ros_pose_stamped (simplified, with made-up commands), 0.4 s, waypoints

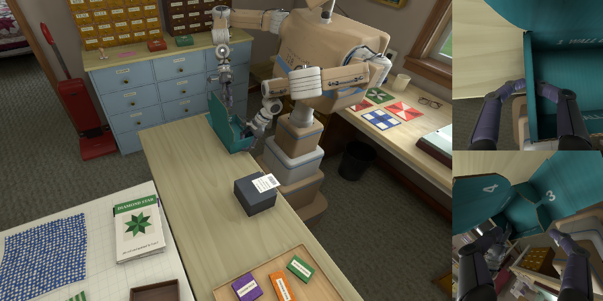R 385 -110 112, 15 59 -80, -61 -58 -54, 81, tips 0 -52 146, 0 46 147. L 411 98 18, 47 -7 -88, -3 -100 6, 3, tips 0 11 143, 0 -8 143. Base. Camera 823 787 781, -31 -64 -70, -90 43 0
right_pose: {position: {x: 0.3849, y: -0.1102, z: 0.1120}, orientation: {x: -0.889, y: 0.329, z: 0.034, w: 0.318}}
right_gripper: {position: 0.0815}
right_thumb: {thumb_x: 0.0000, thumb_y: -0.0522, thumb_z: 0.1463}
right_index: {index_x: 0.0000, index_y: 0.0459, index_z: 0.1468}
left_pose: {position: {x: 0.4106, y: 0.0976, z: 0.0178}, orientation: {x: 0.969, y: -0.008, z: 0.245, w: 0.034}}
left_gripper: {position: 0.0025}
left_thumb: {thumb_x: 0.0000, thumb_y: 0.0109, thumb_z: 0.1428}
left_index: {index_x: 0.0000, index_y: -0.0083, index_z: 0.1431}
base: {forward: 0.0000, left: 0.0000, turn_left: 0.000}

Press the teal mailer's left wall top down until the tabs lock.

right_pose: {position: {x: 0.4026, y: -0.0621, z: 0.1126}, orientation: {x: -0.946, y: 0.119, z: -0.148, w: 0.261}}
right_gripper: {position: 0.0580}
right_thumb: {thumb_x: 0.0000, thumb_y: -0.0391, thumb_z: 0.1463}
right_index: {index_x: 0.0000, index_y: 0.0243, index_z: 0.1447}
left_pose: {position: {x: 0.4094, y: 0.0977, z: 0.0113}, orientation: {x: 0.970, y: -0.012, z: 0.239, w: 0.036}}
left_gripper: {position: 0.0000}
left_thumb: {thumb_x: 0.0000, thumb_y: -0.0081, thumb_z: 0.1331}
left_index: {index_x: 0.0000, index_y: 0.0203, index_z: 0.1263}
base: {forward: 0.0001, left: 0.0000, turn_left: 0.000}
